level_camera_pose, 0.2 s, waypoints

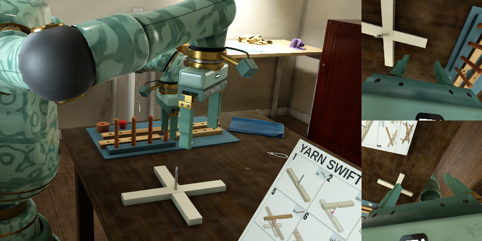R 50 267 692, 0 100 0, -45 -1 -89, 110. L -13 444 1139, 2 100 0, -36 1 93, 64. Base. Camera 585, 2 34 94, 100 -5 0
R513567423500600500455499411110 L497611535502600500464501593064 B500500500

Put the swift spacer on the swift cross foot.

R512567423500600499455499411110 L497606549500600500464500593064
